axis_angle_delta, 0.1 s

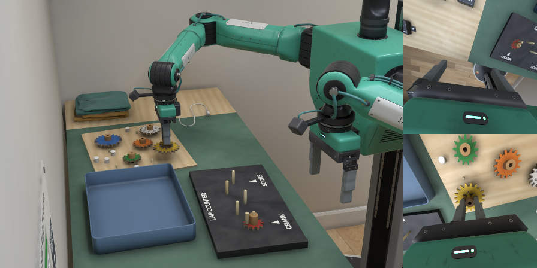R 570 -258 877, 1 -1 -100, -11 -99 1, 21. L 419 425 1058, 0 0 -100, 0 -100 0, 110. Base. Camera 982 1292 1630, -29 -86 -42, -95 33 -1

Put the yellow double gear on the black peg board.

right position: -0.5 3.0 2.9; rotation: 0.69 -0.07 0.72 0.7; gripper: 0.1
left position: 0.0 0.0 0.0; rotation: 0.23 -0.97 0.00 0.1
